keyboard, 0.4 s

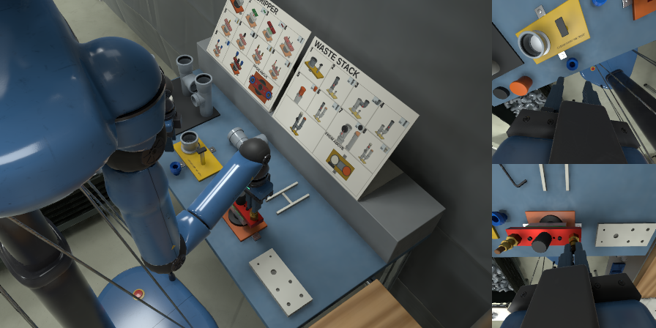R 21 1052 727, 0 100 0, 70 0 -72, 9. L -241 1043 961, 0 100 0, -2 0 -100, 39. Base. Camera 1204, 0 77 64, 100 0 0

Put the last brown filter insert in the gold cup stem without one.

R> f2 z10
